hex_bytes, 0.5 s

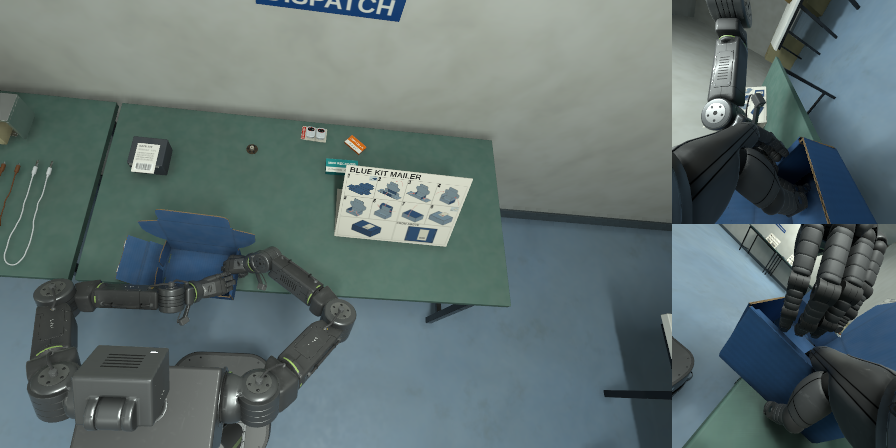R -174 1415 351, -10 99 0, -99 -10 4, 24, tips 18 22 103, 16 61 105, 4 57 104, -11 57 102, -25 55 92. L -207 1339 292, 2 93 37, -98 9 -17, 48, tips 13 -9 105, 17 -68 106, 3 -70 105, -10 -71 102, -23 -72 91. Base. Camera 2227, 11 93 36, 99 -12 0

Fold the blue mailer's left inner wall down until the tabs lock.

80C8137FA8008008007C07C67C780681178A80880081080080080080080581C7FE80180680080080080062E800800800800800800800800800800800800800800800800800800
